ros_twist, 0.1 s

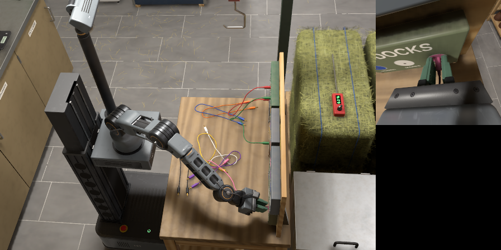R 715 -297 101, 86 2 -52, 2 -100 0, 16. Base. Camera 699 -1162 1812, -17 59 -79, 98 14 -10

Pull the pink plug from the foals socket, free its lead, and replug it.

twist: {linear: {x: 0.000, y: 0.000, z: 0.000}, angular: {x: 0.00, y: 0.00, z: 0.00}}
gripper: {position: 0.000}
cmd_vel: {linear: {x: 0.000, y: 0.000}, angular: {z: 0.00}}
